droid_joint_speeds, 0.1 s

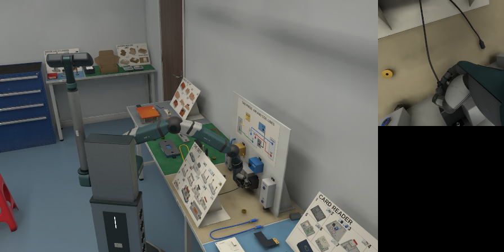R joints 88 60 61 40 -138, 57 -726 924, -37 -70 -61, 52 38 -76, 2, tips 19 35 106, 19 58 108, 6 46 63. Torso joints 667. Base. Camera -1502 -587 2063, 89 11 -44, 12 -99 0

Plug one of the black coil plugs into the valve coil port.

[0.00, 0.04, -0.07, 0.03, 0.00, 1.00, 0.000, 0.000, 0.000, 0.000, 0.000, 0.000, 0.000, 0.000, 0.000, 0.000, 0.000, 0.000, 0.00]
